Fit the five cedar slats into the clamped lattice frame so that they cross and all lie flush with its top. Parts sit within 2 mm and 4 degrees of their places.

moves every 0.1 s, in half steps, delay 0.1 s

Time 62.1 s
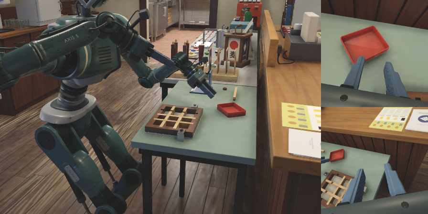C521 R507557483581554520524500403036e402549433 L561615580570566473464500407036e486615650

L532498541500462503500e563418540
L532498541499460501500e550434519
L529498541499460501500e539450505
L529498541501462501500e534464493
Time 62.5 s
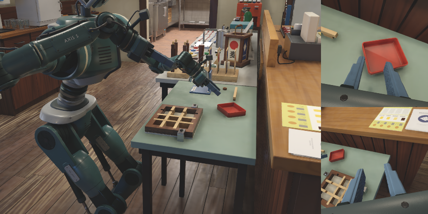C521 R507557483581555520524501403036e402549433 L568615588574567493491500400036e499599659

L529498538501464501500e529474487
L528498537499462501500e528478483
L528498537499462501500e525484480
L528498537500462503500e524488476
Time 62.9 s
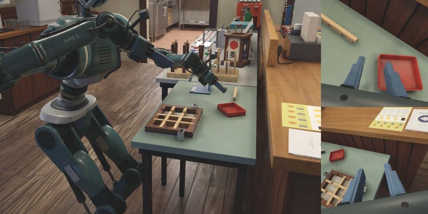C521 R507557483581555520524500403036e402549433 L574614597573567514519500402036e505592657

L528498537501462501500e522488474
L525498537500462500500e522484477
L525498537499462501500e522482477
L525498537499462501500e524478478
